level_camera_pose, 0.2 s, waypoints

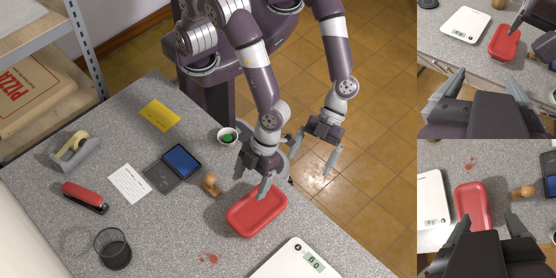R 44 1120 641, -27 91 -32, -65 7 75, 77. L 208 1125 707, -43 64 -63, -82 0 57, 94. Camera 1233, -5 82 58, 100 6 0
R511780410473591468435507575077 L552781427457564437418500557094

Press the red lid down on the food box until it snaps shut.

R509772415473591468435507575094
